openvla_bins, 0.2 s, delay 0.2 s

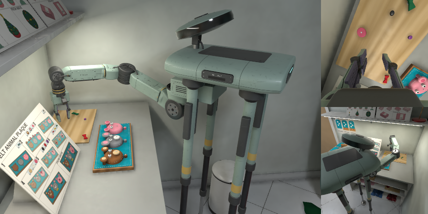R -531 49 1421, -4 86 51, 81 -27 52, 42. Base. Camera 752, 1 -90 -43

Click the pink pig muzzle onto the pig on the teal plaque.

108 134 141 129 149 141 89 128 128 128
